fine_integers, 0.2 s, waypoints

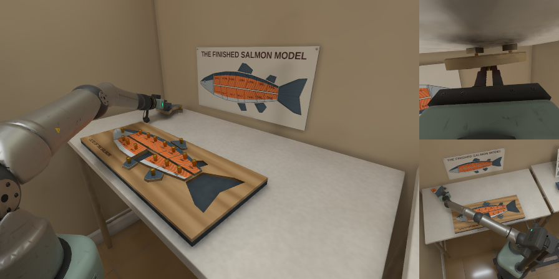R 960 -22 876, 86 -42 -29, 43 90 0, 12. Base. Camera -146 -339 1172, 91 7 -42, 7 -100 -2
96011,-2226,87578,4164,18285,-3102,1209,0,0,0

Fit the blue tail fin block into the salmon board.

91991,-5120,87575,5914,17932,-4393,10,-17,-8,-11
